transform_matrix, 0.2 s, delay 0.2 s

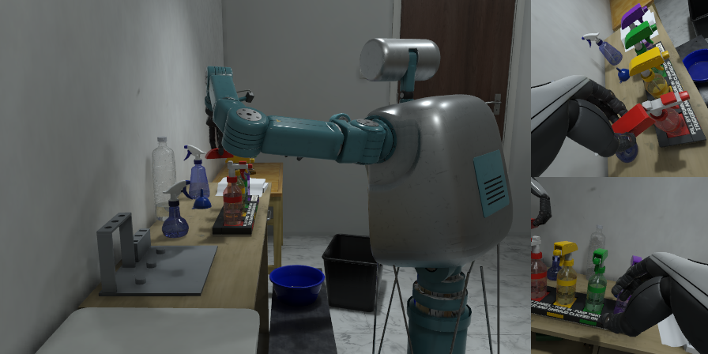R 578 -28 950, -4 64 -77, 81 47 35, 32, tips 15 24 124, 21 70 125, 4 71 125. L 540 345 1015, -11 5 -99, -90 42 12, 19, tips 15 -29 124, 24 -63 125, 5 -63 125. Base. Camera -521 1212 1225, 69 -69 -21, -71 -71 -2
right matrix: -0.585 0.810 -0.040 0.578 0.607 0.470 0.640 -0.028 0.538 0.350 -0.767 0.950; gripper: 0.032; thumb: 0.015 0.024 0.124; index: 0.021 0.070 0.125; middle: 0.004 0.071 0.125
left matrix: -0.421 -0.900 -0.112 0.540 -0.907 0.417 0.053 0.345 -0.001 0.124 -0.992 1.015; gripper: 0.019; thumb: 0.015 -0.029 0.124; index: 0.024 -0.063 0.125; middle: 0.005 -0.063 0.125
base: 0.000 0.000 0.000

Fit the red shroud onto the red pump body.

right matrix: -0.585 0.810 -0.040 0.578 0.607 0.470 0.641 -0.028 0.538 0.350 -0.767 0.950; thumb: 0.015 0.023 0.124
left matrix: -0.713 -0.696 -0.079 0.537 -0.701 0.707 0.095 0.297 -0.011 0.123 -0.992 1.009; gripper: 0.005; thumb: 0.018 -0.056 0.114; index: 0.022 -0.049 0.120; middle: 0.005 -0.051 0.119
